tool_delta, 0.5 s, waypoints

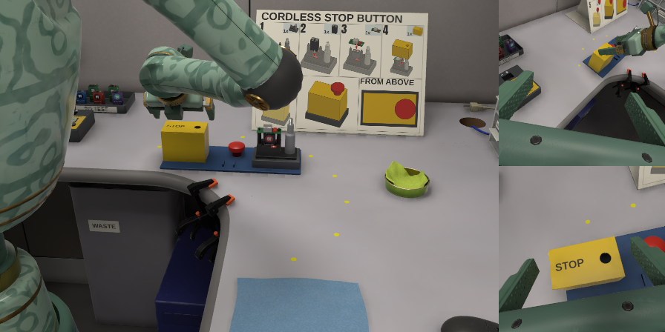R -143 510 1143, 7 71 70, 100 0 -9, 110. L -489 341 1083, 77 49 40, 48 -4 -88, 110. Base. Camera 625, 0 49 87, 100 0 0

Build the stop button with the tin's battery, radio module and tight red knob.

R465498534500500500500 L500500500 B500500500
